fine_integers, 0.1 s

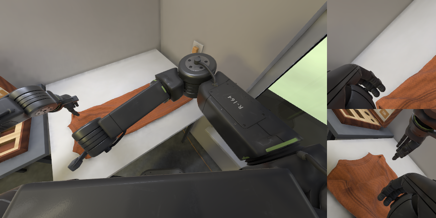R 279 229 901, 0 0 -100, 69 72 0, 46, tips 13 10 105, 18 68 105, 3 68 105, -11 69 102, -23 71 92. L 425 390 900, -1 0 -100, -88 -47 1, 46, tips 13 -10 105, 18 -68 105, 3 -68 106, -11 -69 102, -23 -70 91. Base. Head -3 56. Camera 126 0 1324, 55 -3 -83, -5 -100 0
27920,22940,90130,-11763,-29109,5,4564,1251,1005,10471,1771,6824,10511,323,6835,10507,-1081,6915,10244,-2315,7090,9171,42549,38976,89982,26908,-16089,-59,4561,1281,-1014,10460,1754,-6819,10516,322,-6850,10552,-1098,-6871,10185,-2318,-7013,9147,0,0,0,-516,9791

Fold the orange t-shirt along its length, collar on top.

27805,22902,90182,-11767,-29127,-8,4560,1262,929,10449,1744,6849,10569,326,6866,10514,-1083,6848,10247,-2304,7089,9172,42463,38944,90052,26920,-16097,-28,4534,1284,-1033,10418,1755,-6860,10492,317,-6896,10538,-1094,-6875,10181,-2295,-7027,9135,1444,843,-757,-520,9791
